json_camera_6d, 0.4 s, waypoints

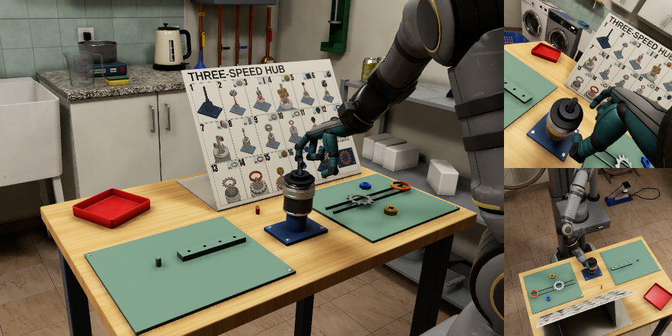R 111 7 868, -24 96 16, -58 -28 77, 34, tips 14 8 94, 13 72 94, 5 37 55. Base. Camera 422, 3 -93 -36
{"arm": {"position": [0.111, 0.007, 0.868], "rotation": [-0.781, -0.094, -0.617, -0.575, -0.277, 0.770], "gripper": 0.034, "thumb": [0.014, 0.008, 0.094], "index": [0.013, 0.072, 0.094], "middle": [0.005, 0.037, 0.055]}, "base": [0.000, 0.000, 0.000]}

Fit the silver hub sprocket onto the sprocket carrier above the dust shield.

{"arm": {"position": [0.225, 0.035, 0.983], "rotation": [-0.785, -0.086, -0.614, -0.575, -0.270, 0.772], "gripper": 0.034, "thumb": [0.013, 0.007, 0.094], "index": [0.013, 0.072, 0.094], "middle": [0.005, 0.036, 0.062]}, "base": [0.000, 0.000, 0.000]}
